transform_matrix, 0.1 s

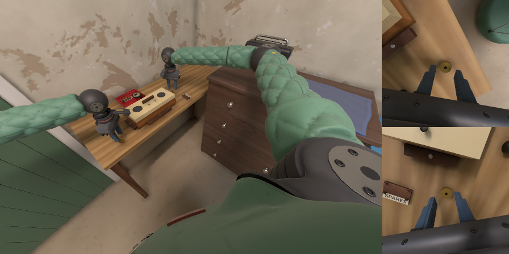R 895 -305 46, 0 0 -100, 66 75 0, 35. L 626 92 46, 0 0 -100, -92 40 0, 36. Base. Head -28 49. Camera 133 -38 544, 57 -31 -76, -48 -88 0
right matrix: -0.749 0.662 -0.001 0.895 0.662 0.749 0.002 -0.305 0.002 0.001 -1.000 0.046; gripper: 0.035
left matrix: -0.397 -0.918 0.001 0.626 -0.918 0.397 0.003 0.092 -0.003 0.000 -1.000 0.046; gripper: 0.036
base: 0.000 0.000 0.000
head: -0.497 0.848

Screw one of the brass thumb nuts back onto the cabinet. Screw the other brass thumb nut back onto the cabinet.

right matrix: -0.749 0.663 -0.001 0.896 0.663 0.749 0.002 -0.305 0.002 0.001 -1.000 0.042
left matrix: -0.397 -0.918 0.001 0.626 -0.918 0.397 0.003 0.093 -0.003 0.001 -1.000 0.042
